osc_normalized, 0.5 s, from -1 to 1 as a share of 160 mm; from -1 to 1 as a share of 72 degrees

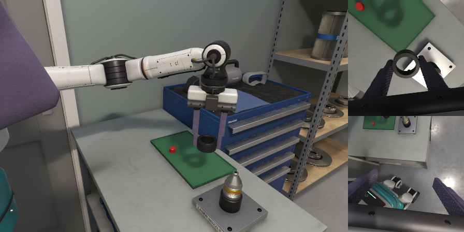R 338 -158 534, 16 39 -90, 42 -86 -30, 128. L 575 299 167, 0 0 -100, 97 -26 0, 58. Base. Camera 408 -280 533, 10 90 -43, 99 -9 4

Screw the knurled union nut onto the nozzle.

[0.000, 0.000, 0.000, 0.000, 0.000, 0.000, -1.00, 0.119, -0.699, 0.029, -0.002, 0.002, 0.227, 0.25, 0.000, 0.000, 0.000]
